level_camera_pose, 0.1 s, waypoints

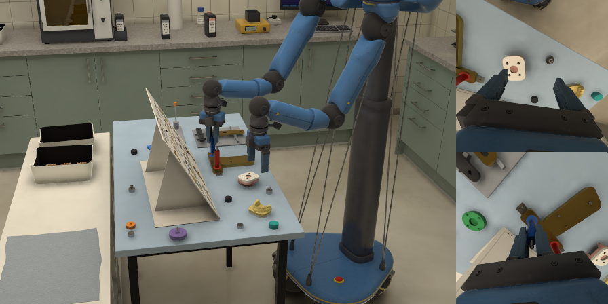R -61 979 2210, 1 100 1, 94 0 -34, 19. L 111 959 1950, 0 100 0, 43 0 -90, 94. Base. Camera 1065, 0 42 91, 100 0 0
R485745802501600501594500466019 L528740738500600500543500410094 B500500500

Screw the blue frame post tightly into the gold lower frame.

R485746802501600501594500466000
